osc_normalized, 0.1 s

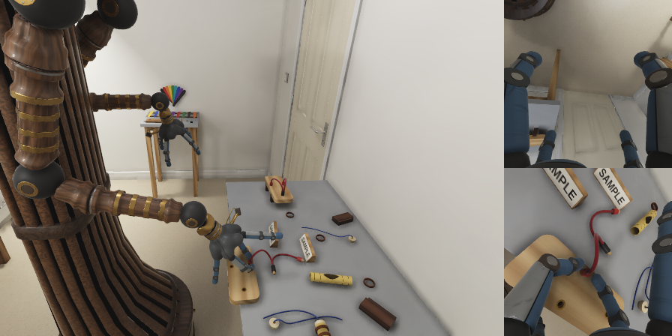R 521 -225 42, 66 1 -75, 2 -100 0, 26, tips 0 -23 179, 143 0 161, 0 22 179, -146 0 158. L 238 425 190, 23 26 -94, -87 48 -8, 195, tips 0 110 179, 110 0 179, 0 -110 179, -110 0 179. Base. Camera 380 -902 757, 16 88 -45, 99 -15 6

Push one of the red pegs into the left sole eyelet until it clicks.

[0.004, -0.002, 0.005, 0.001, 0.161, 0.000, 0.82, 0.000, 0.000, 0.000, 0.000, 0.000, 0.000, 0.000, 0.000, 0.000, 0.000, 0.000, 0.000, 0.002, -0.001, 0.000, 0.000, 0.000, 0.000, -1.00, 0.000, 0.000, 0.000, 0.000, 0.000, 0.000, 0.000, 0.000, 0.000, 0.000, 0.000, 0.000, 0.000, 0.000, 0.000]
